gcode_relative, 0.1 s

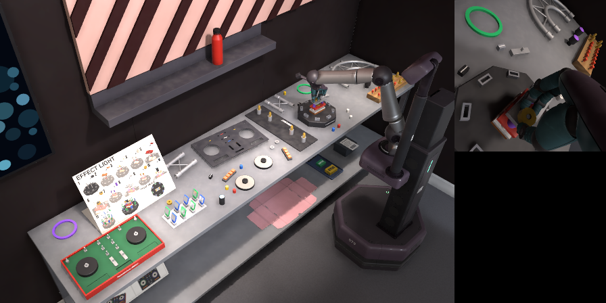R 541 93 140, 0 2 -100, 26 -96 -1, 17, tips 15 31 124, 24 63 125, 5 62 124, -10 43 56, -22 42 51. Base. Camera -721 1803 1588, 57 -48 -67, -64 -77 -1

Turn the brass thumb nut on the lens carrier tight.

G91 G1 X0.4 Y-0.1 Z0.0 A0.4 B0.2 C-11.3 S1.6
